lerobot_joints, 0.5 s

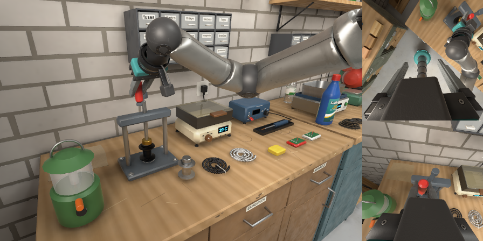R joints 51 35 -41 104 8 -109 69, 529 -284 307, 55 -53 -65, -69 -72 1, 22. L joints 139 0 -116 59 -37 98 -128, 393 -44 526, 0 0 -100, 0 -100 0, 80. Torso joints 420. Camera 265 253 461, 23 -89 -39, -97 -24 0
{"right_j1.pos": 51.2, "right_j2.pos": 34.6, "right_j3.pos": -41.2, "right_j4.pos": 103.7, "right_j5.pos": 8.4, "right_j6.pos": -109.4, "right_j7.pos": 68.8, "right_grip.pos": 27, "left_j1.pos": 138.8, "left_j2.pos": -0.5, "left_j3.pos": -115.8, "left_j4.pos": 58.8, "left_j5.pos": -36.6, "left_j6.pos": 98.0, "left_j7.pos": -128.5, "left_grip.pos": 100, "t1.pos": 419.8}

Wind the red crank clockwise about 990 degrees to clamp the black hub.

{"right_j1.pos": 63.9, "right_j2.pos": 19.9, "right_j3.pos": -44.2, "right_j4.pos": 68.4, "right_j5.pos": 0.6, "right_j6.pos": -101.4, "right_j7.pos": 71.9, "right_grip.pos": 12, "left_j1.pos": 138.8, "left_j2.pos": -0.5, "left_j3.pos": -115.8, "left_j4.pos": 58.8, "left_j5.pos": -36.6, "left_j6.pos": 98.0, "left_j7.pos": -128.5, "left_grip.pos": 100, "t1.pos": 419.8}
